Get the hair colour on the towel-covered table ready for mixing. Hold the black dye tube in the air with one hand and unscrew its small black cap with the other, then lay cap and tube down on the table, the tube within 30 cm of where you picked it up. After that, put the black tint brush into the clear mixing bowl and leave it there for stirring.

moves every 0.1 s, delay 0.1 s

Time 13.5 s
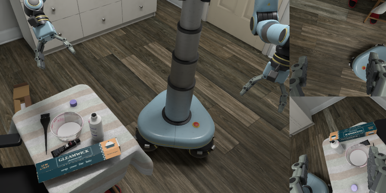C545 R420647442543559431410528467104e413576549 L599658402482596479423500564104e621631488

hold
R499499499500501499500
R496497495499505496500
R490493487497513491500
R483489478495522483500
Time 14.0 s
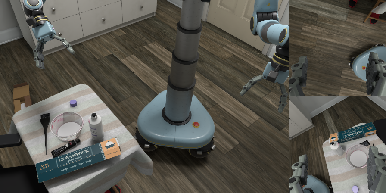C545 R418646439541555427409533474104e414578549 L599658402482596479423500564104e621631488

R474486472494530475500
R464485468492537466500
R455487468491543457500
R449494470489547448500
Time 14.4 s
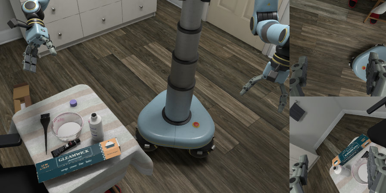C545 R404640427519533408430570510104e419590548 L599658402482596479423500564104e621631488

R447505474488549439500
R451521478487550430500
R463539480486549422500
R484558478486546416500
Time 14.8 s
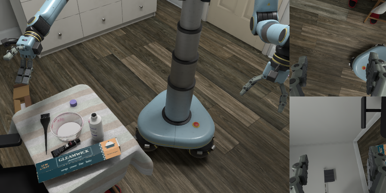C545 R385648418476520405528595513104e431609540 L599658402482596479423500564104e621631488

R507572472487544412500
R523576466490543410500
R526567468496541416500
R520550479503537427500
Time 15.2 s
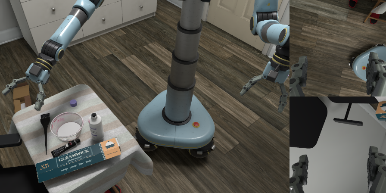C545 R392676406463550422592506461104e447621518 L599658402482596479423500564104e621631488

R515533490508533438500
R517518496511529446500
R523507496511526451500
R527498496511523456500
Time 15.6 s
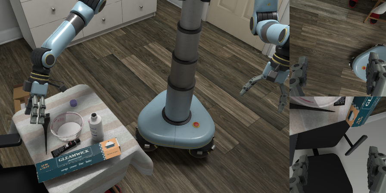C545 R400686403487581443548454425104e446614500 L599658402482596479423500564104e621631488

R529493496510519462500
R527488497509515468500
R523487497507511475500
R518488498506508482500
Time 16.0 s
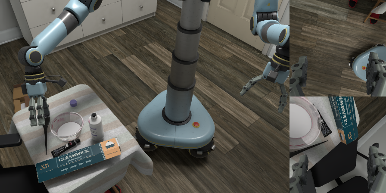C545 R411682401514587453505452412104e445606490 L599658402482596479423500564104e621631488

R512492499504505488500
hold
hold
hold
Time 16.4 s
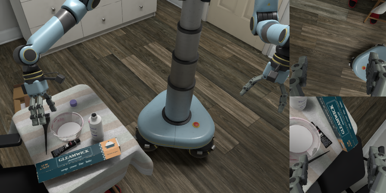C545 R414680401522587456496455411104e445604488 L599658402482596479424500564104e621631488

hold
L496503488497501503492
L491508475494502507479
L487512462491504511500
L485514455489504513480
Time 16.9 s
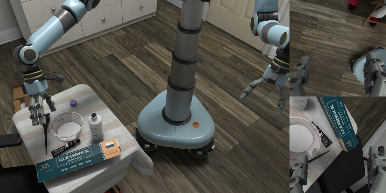C545 R414680401522587456496455411104e445604488 L597659397478594475424499566092e621630486

L484515451487504514500
L483515451487504514493
L484513454487504513500
L486511459489503512500
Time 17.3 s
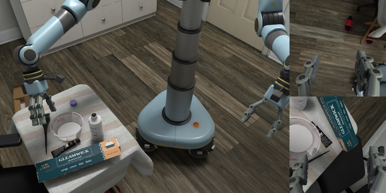C545 R414680401521587456497455411104e445604488 L590667375457582462430496571070e621624475

L491508470491502509500
L495505481494501505500
L498502492
L499500498498500501500
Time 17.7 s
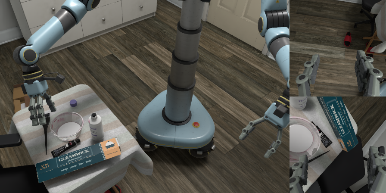C545 R414680401521587456497455411104e445604488 L586670364448573456433496574070e620620469

L500499500
hold
hold
hold
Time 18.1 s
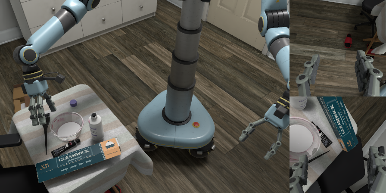C545 R414680401522587456497455411104e445604488 L586670364447572455433497574070e620621469

R500499501
hold
Re499505503 Le500503500
Re499508504
R501499500e498510505 Le501508500
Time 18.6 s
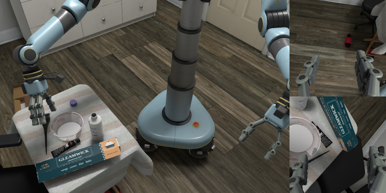C545 R414680401521587456496455411104e445606489 L586670364447572455433497574070e620622469

Re498511505 Le501508500
Re498512506 L500498500e501510500
Re497514506 Le501512500
Re496515506 Le501513500
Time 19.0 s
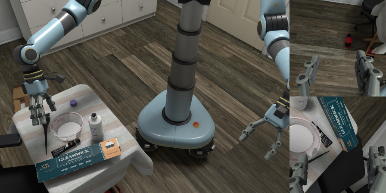C545 R414680401521587456496455411104e444611491 L586670364447572455432497574070e621626469

Re496516506 Le501514499
Re496517507 Le501515499
R500499501e495518507 L500499501e502517499
Re495519506 Le502518498
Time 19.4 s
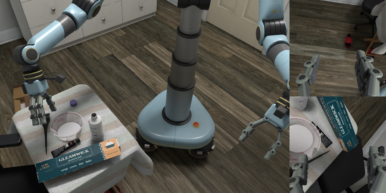C545 R414680401521587456497455411104e442618494 L586670364447572455432497574070e621632469

Re494519505 Le502518498
Re494519505 Le502519497
Re494520505 Le502519496
Re494520504 Le502520495
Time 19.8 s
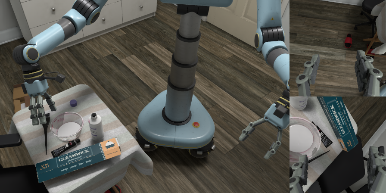C545 R414680401521587456496455411104e440626496 L586670364447572455432497574070e622640468

R501499500e493519503 Le502520495
Re493519503 Le502519495
Re493518503 Le501519494
Re493518502 Le501519494
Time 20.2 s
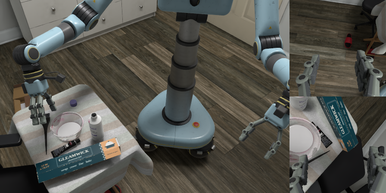C545 R414680401521587456496455411104e437634498 L586669364447572455432497574070e623648467

R500499500e493517501 Le501519493
Re493517501 Le501519493
Re493517501 L500500501e501518492
Re493517501 Le501518492
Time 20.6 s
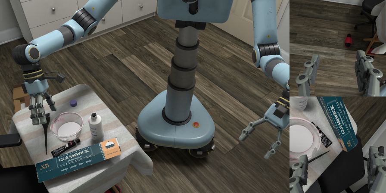C545 R414680401521587455496455411104e435641498 L586669364447572455432497574070e624656464

R500500501e493516500 Le501518491
Re493516500 Le501517491
Re493515499 Le501517491
Re493515499 Le501516490
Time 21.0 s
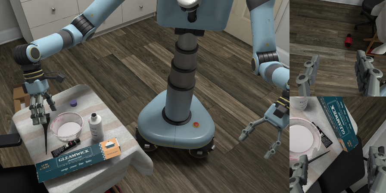C545 R414680401521587455496455411104e432647498 L586669364447572455432497574070e624663461

Re493515498 L500500501e501516490
Re493515498 Le500516490
Re493515498 Le501516490
R501500501e493515498 Le500516489
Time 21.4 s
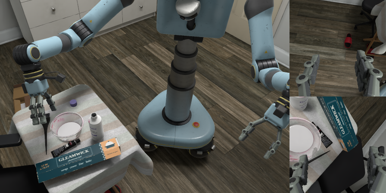C545 R414680401521587455496455411104e430652497 L586669364447572455432497574070e625668458

Re493515497 Le500515488
Re493514497 L500500500500501499500e500515488
Re494514496 Le500515488
R500500500e494514496 Le500515488
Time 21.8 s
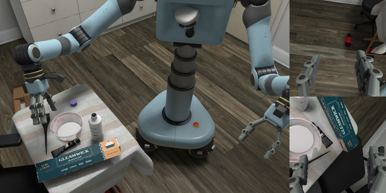C545 R414680401521587455496455411104e427660496 L586670364448572455433497574070e625676452

Re494514495 L500500501e501514488
Re495512496 Le501512490
Re496509497 Le500510491
R500500501e497508497 Le500508493
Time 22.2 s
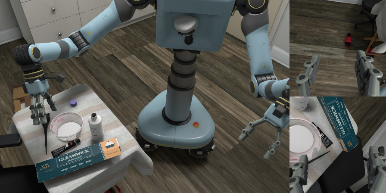C545 R414680401521587455496455411104e424664494 L586669364447572455433497574070e625681448

Re497507497 Le500507494
Re498507498 L500501500e500506494
Le500505495
R500501500
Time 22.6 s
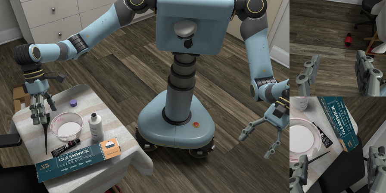C545 R414680401521587456497455411104e423667494 L586670364447572455433497574070e625684446

Re499503498 Le500503497
hold
hold
hold
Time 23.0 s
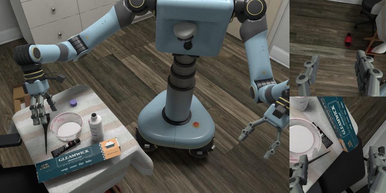C545 R414680401521587455496455411104e423668493 L586670364447572455433497574070e625685445

hold
hold
hold
R500505499502497501491 L500500501488516491496
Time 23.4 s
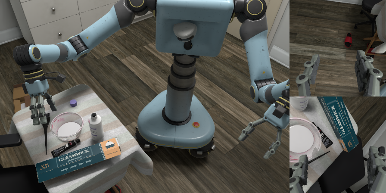C545 R414680401521587456496455411104e423668493 L586670364447572455433497574070e625685445

R500511497504493503477 L500500501477532481492
R500517494507490505500 L501501500471540475500
R499520493508488507474 L500500500470541475496
R499521493509487507500 L500500500469541475500
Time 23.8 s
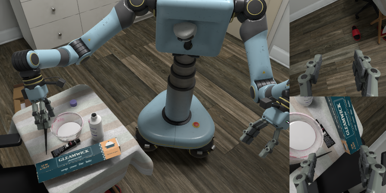C545 R414686399521591466511463408073e428669485 L586670364448573455482541589058e625685445

R499521493509486508480 L500500500470541475496
R499521493509486508500 L500500500470541475500
R499522493509487508485 L500499500470542475496
R498522493509487508500 L501499501470542475500
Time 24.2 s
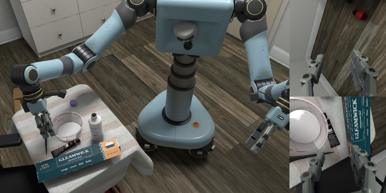C545 R413695396517597481532476408047e436668474 L586670364448572455547568556049e625685445

R498521493509487508500 L501499501470541475500
R499519493508487507500 L500500501470541476500
R499517494507489506500 L500500500470541475500
R499512496505492505500 L500500500470541475500
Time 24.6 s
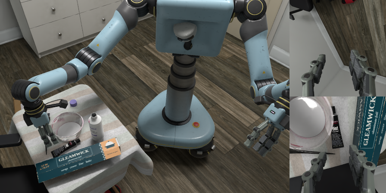C545 R413704394511599495549490414046e443665465 L586670364447572455584554488050e625685445

R499507498503494504500 L500499501472539477500
R500503499 L500499501482525485500
L500499500492510494500
R499500500
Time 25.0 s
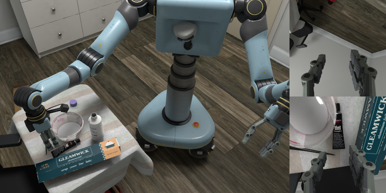C545 R413706393508600498554494416046e444664463 L586670364447572455580526446050e625685445

L500500501
hold
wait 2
R505510501503499500500
R508521501505499500500
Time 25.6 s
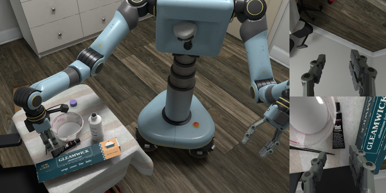C545 R413706393508600498554494416046e445664462 L586670364447572455580526446050e626685445

R509527500504499500500
R505526501502499500500
R503523502
R502520501
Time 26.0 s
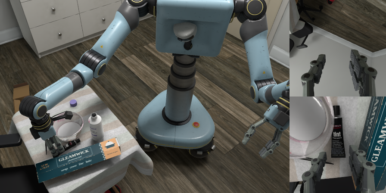C545 R415717393508600504556499417046e447666461 L586670364447572455581526447050e626685445

R502515500
R501511500
hold
R500501501500500500497
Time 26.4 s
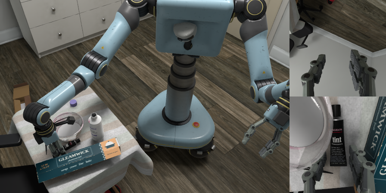C545 R416723393508600504556499417046e448667462 L586670364447572455580526447050e626685445

R500501501
hold
hold
hold
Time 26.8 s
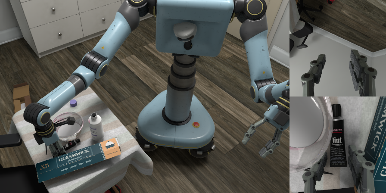C545 R416722393508600504556499417043e448667462 L586670364447572455580526447050e626685445

hold
R500500501500500500490
R500499500500500500490
R500500500500501500490
R500500500500501500490
R500500501500500500490
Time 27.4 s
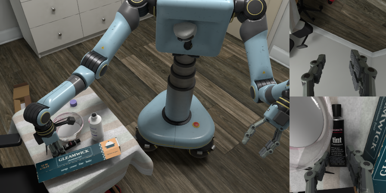C545 R416722393508600504555499417035e448667462 L586670364447572455581526447050e626685445

R500500501500500500490
hold
hold
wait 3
R500491499500502500500 L497500500497503499500
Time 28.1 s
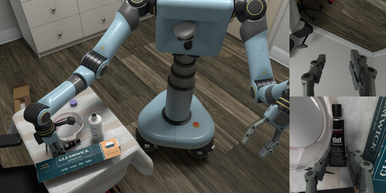C545 R416722393508600504555499417034e448667462 L586670364447572455581526447050e626685445

R500481497500504500500 L493501499492505498500
R499469493500506500500 L489502499488508498500
R501463489499506500500 L487503499485510497500
R513461483496505500500 L486503499484511497500
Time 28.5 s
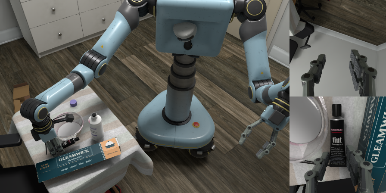C545 R416712391508600503549498413034e448662459 L582671363445567450575514435050e624688448

R527464480491504501500 L485503499483512497500
R538469479488504502500 L485502499483512498500
R544473479487504501500 L486503499483511497500
R547475478487504500500 L486502499483511497500
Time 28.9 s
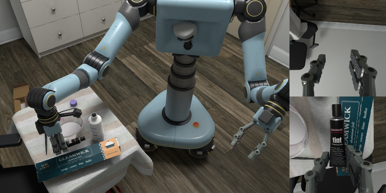C545 R429699382505599487544486411034e453668460 L576672363439557445563494423050e621693452

R548477478487504499500 L485503500484511497500
R548479478489504498500 L485502500484512498500
R549481478491504496500 L485503500484512498500
R550484477494504495500 L486502499483511497500
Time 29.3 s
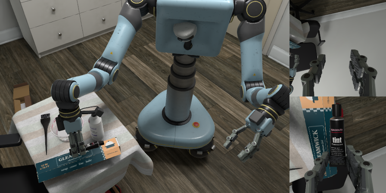C545 R449690373506596472538472412034e462673457 L570673362432547444549473417050e619696456

R551487477496504494500 L485503499483511497500
R551490478499504494500 L485502500483511497500
R552493479502504494500 L486503500483511498500
R552496478505505494500 L486503500484511498500
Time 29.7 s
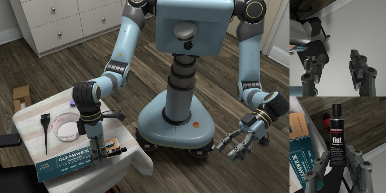C545 R470686364512595470530468410034e475669450 L564674362425537445535451420050e617698458

R551499479507505494500 L485503500484512497500
R547501480508504495500 L485502500483512497500
R541502483507504496500 L485502500483511497500
R530501488505503498500 L486503500483511497500
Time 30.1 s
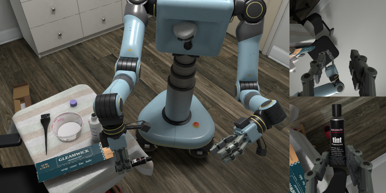C545 R489687356516597480523477405034e487655443 L558676361418528450519432429050e614698459

R519500493503502498500 L485502500483512497500
R508499497502501499500 L485502501484512497500
L486503501484511497500
L486503501483511497500
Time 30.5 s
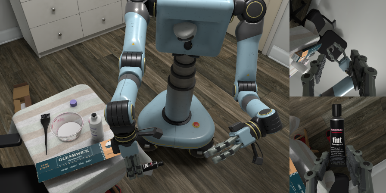C545 R494687354517597483521480404034e489650441 L552677361412522459505417445050e611697457

L486502500483511498500
L485502500483511498500
L486503500484511497500
L486503501483511497500
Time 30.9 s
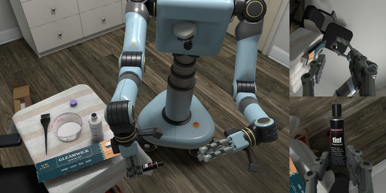C545 R494687354517597483521480404034e489650441 L546679361406517469495406466050e609694454

L486504501483512497500
L484504500483511497500
L481504499485511497500
L474505498489508497500
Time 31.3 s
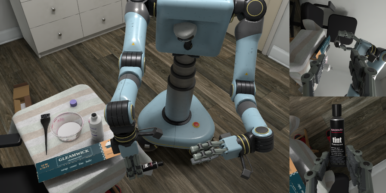C545 R494687354517597483521480404034e489650441 L539681361403515481487401490050e605690449

L468504497493505498500
L472504497496502499500
L481502497
L492501498
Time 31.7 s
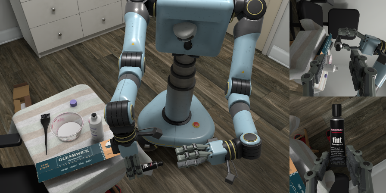C545 R494687354517597483521480404034e489650441 L528683359402515485485401498050e598685446

L497500500
hold
hold
hold
hold
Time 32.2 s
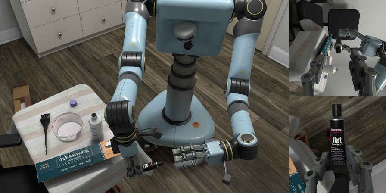C545 R494687354517597483521480404034e489650441 L527683359402515484485401498050e597685446

hold
R500499501
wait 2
L493500499499498500487
L485501498497497500477
L479502498496496500500
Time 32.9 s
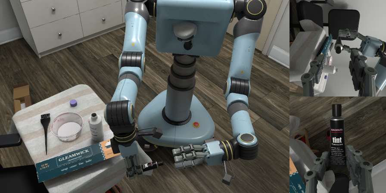C545 R494687354517597483521480404034e489650441 L525683359403515483485401498048e595685446

L480501498497497501500
L485501498
L489500498499499500500
L494501499
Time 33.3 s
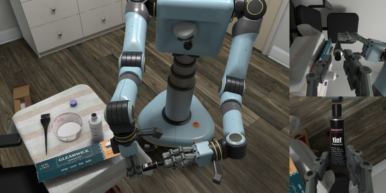C545 R494687354517597483521480404034e489650441 L518684358403514479486401501027e591684447

hold
L500499501
hold
hold
L499499501
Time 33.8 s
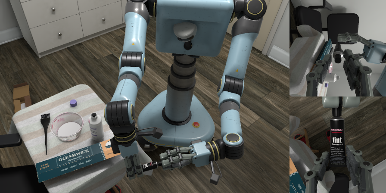C545 R494687354517597483521480404034e489650441 L517684358403514479485401502027e591684447

L499499501500500500482
L499499501
hold
hold
